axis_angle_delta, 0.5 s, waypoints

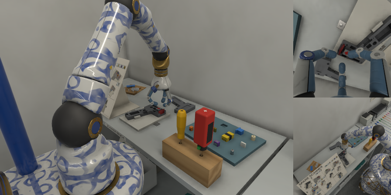R 520 209 867, 0 1 -100, 4 100 1, 32, tips 0 -24 132, 21 12 132, -21 12 132. Base. Camera -70 -424 1303, 57 71 -42, 77 -64 -5

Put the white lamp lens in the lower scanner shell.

position: 2.2 -14.3 1.2; rotation: 0.00 0.00 -1.00 34.7; gripper: 3.2; thumb: 0.0 0.0 0.0; index: 0.0 0.0 0.0; middle: 0.0 0.0 0.0
